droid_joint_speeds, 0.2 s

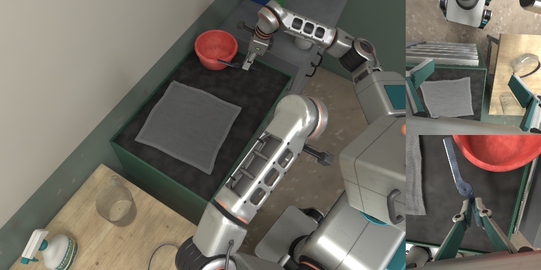R joints 104 36 -79 69 -129 118 -35, 708 -301 94, 18 11 -98, 48 -88 -1, 9. L joints 144 26 -79 98 -94 143 -149, 324 113 331, 0 0 -100, 0 100 0, 144. Torso joints 240. Camera 241 485 1126, 32 -36 -88, -74 -67 0

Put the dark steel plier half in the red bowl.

[-0.03, -0.16, 0.19, -0.31, -0.17, -0.34, 0.56, 1.00, 0.00, 0.00, 0.00, 0.00, 0.00, 0.00, 0.00, 0.00, 0.000]
